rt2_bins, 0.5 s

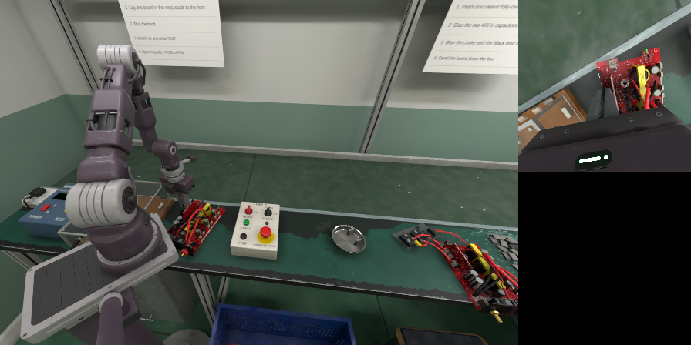R 292 236 807, 3 3 -100, 48 -88 -1, 6. Camera 164 -392 1400, 49 62 -61, 79 -62 0

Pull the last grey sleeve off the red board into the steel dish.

0 128 128 129 125 134 129 255
